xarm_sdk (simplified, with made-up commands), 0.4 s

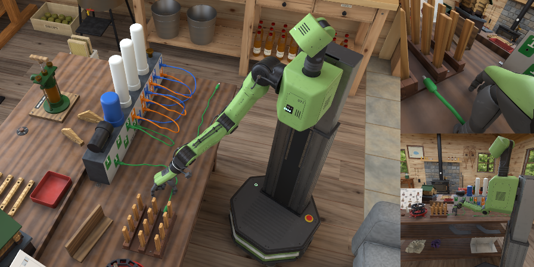R 559 -317 814, 16 13 -98, 75 -67 3, 49, tips 16 6 122, 15 96 124, 6 44 74, -10 40 66. Base. Camera 1197 397 2345, -50 -40 -76, -63 78 0
arm.set_servo_cartesian([559.4, -317.3, 813.7, 178.1, -11.8, 48.6])
arm.set_gripper_position(432)
arm.move_thumb(15.8, 5.9, 121.7)
arm.move_index(14.6, 96.0, 124.4)
arm.move_middle(6.5, 43.5, 74.0)
arm.move_ring(-9.8, 40.4, 66.1)
base.move(0.0, 0.0, 0.0)

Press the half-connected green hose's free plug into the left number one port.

arm.set_servo_cartesian([554.3, -314.1, 799.6, 179.3, -11.8, 48.4])
arm.set_gripper_position(555)
arm.move_thumb(15.7, -9.0, 123.3)
arm.move_index(15.0, 93.9, 125.3)
arm.move_middle(6.5, 43.6, 74.8)
arm.move_ring(-9.9, 40.6, 65.6)
base.move(0.1, 0.0, 0.0)
